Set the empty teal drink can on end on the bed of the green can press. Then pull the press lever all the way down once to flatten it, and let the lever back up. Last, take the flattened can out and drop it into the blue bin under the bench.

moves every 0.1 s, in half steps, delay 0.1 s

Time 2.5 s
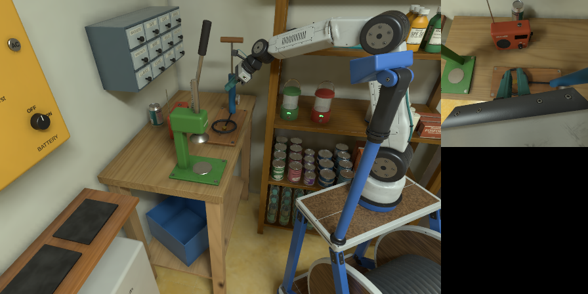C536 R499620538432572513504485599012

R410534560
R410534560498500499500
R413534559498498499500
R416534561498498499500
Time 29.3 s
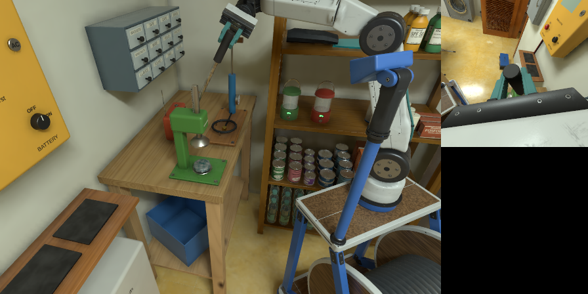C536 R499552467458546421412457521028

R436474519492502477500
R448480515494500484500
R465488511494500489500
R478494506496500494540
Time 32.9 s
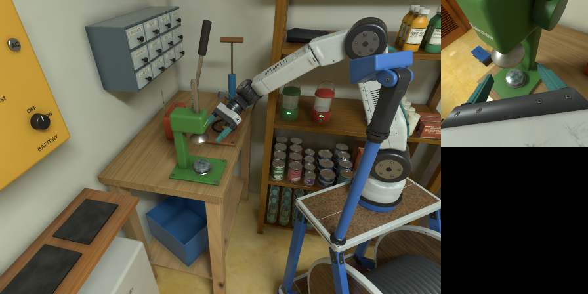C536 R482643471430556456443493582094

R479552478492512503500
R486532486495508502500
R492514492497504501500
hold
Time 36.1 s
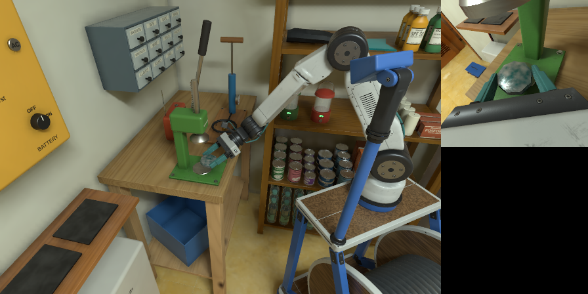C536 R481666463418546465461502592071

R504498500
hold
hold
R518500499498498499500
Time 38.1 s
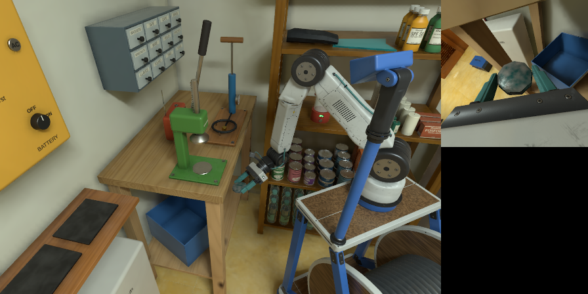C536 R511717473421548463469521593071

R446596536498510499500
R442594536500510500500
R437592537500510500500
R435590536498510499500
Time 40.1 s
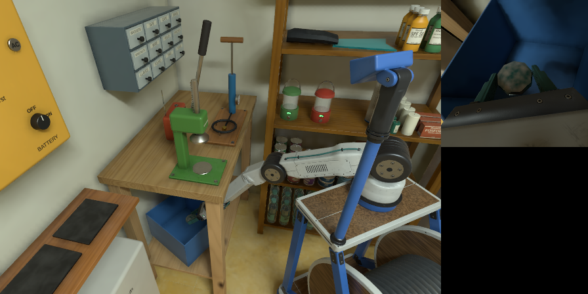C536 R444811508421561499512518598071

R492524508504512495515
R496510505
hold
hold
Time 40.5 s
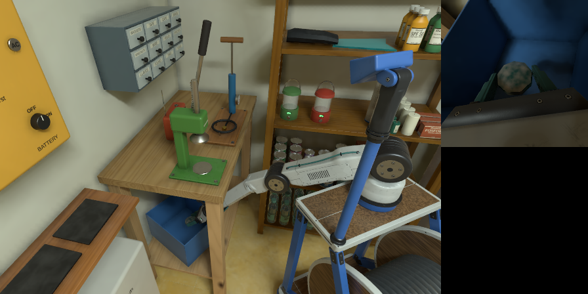C536 R442816509423563506519515597071

hold
hold
hold
hold
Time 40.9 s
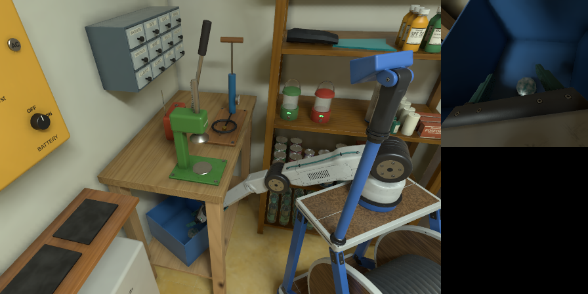C536 R442816509423563506519515597086

R499490497500498500500
R500476496498496499500
R507460494497490501500
R517450490495486502500
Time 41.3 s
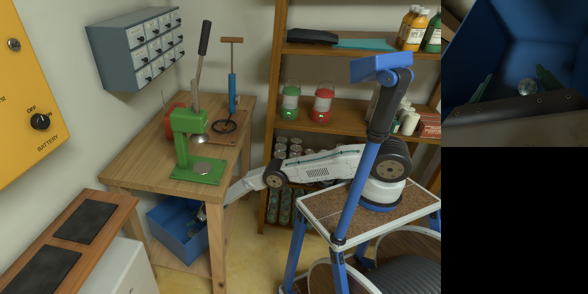C536 R442812508422563504517515597086

R533438483492482510500
R549432477489480515500
R560428475490482518500
R563428472492484518500
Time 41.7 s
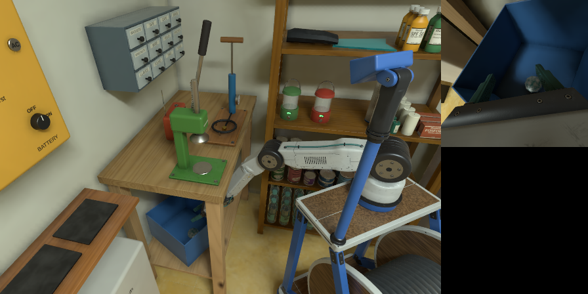C536 R451798505418556490503522598086

R558432474495488513500
R549440477498490506500
R534454481499492502500
R522470488500494500500
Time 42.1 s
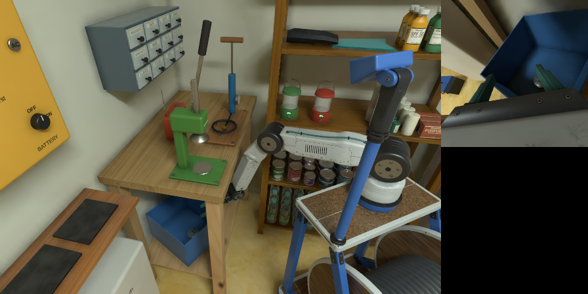C536 R463784500415549482493524597086

R512486492
R503496497
hold
hold
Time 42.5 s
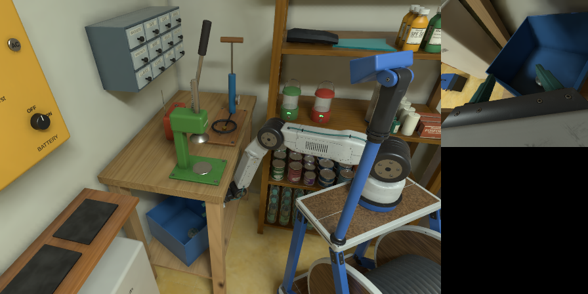C536 R465781498415549480491524597086

hold
hold
hold
hold
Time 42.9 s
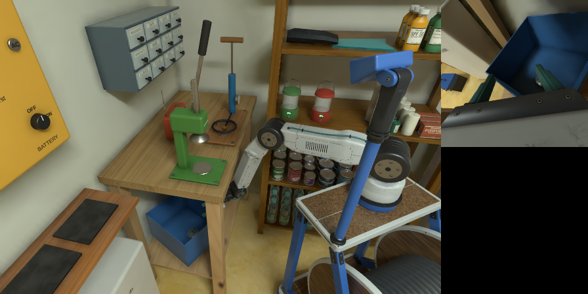C536 R465781498415549480491524597086

hold
hold
hold
hold
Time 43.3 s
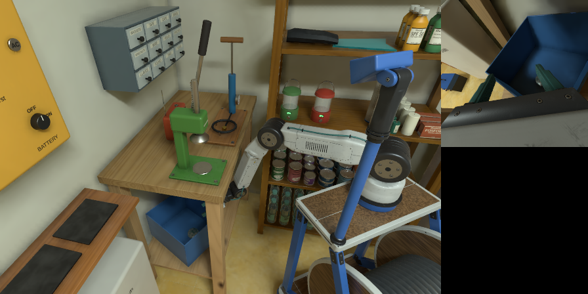C536 R465781498415549480491524597086

hold
hold
hold
hold
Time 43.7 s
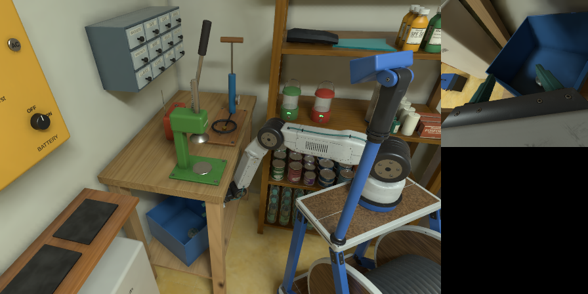C536 R465781498415549480491524597086

done
